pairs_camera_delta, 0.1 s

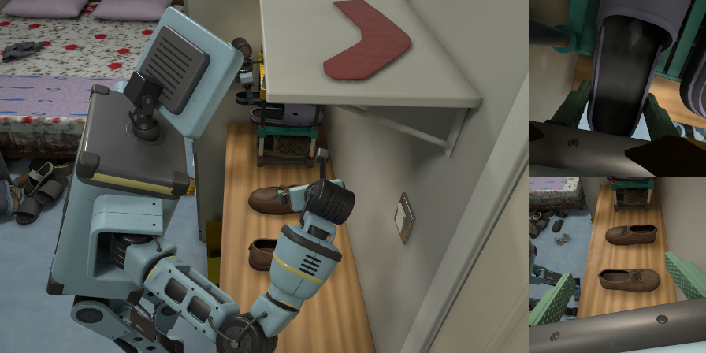R 96 31 1069, -13 -8 99, 98 -19 12, 110. L -59 -324 1871, 14 75 64, 9 63 -77, 63. Base. Camera 1152, 5 -76 -64

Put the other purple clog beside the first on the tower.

R: position x=+0 y=+0 z=+0 | L: position x=+2 y=+3 z=+2 rotation rx=+0.3 ry=+0.3 rz=+0.2 grip=-9
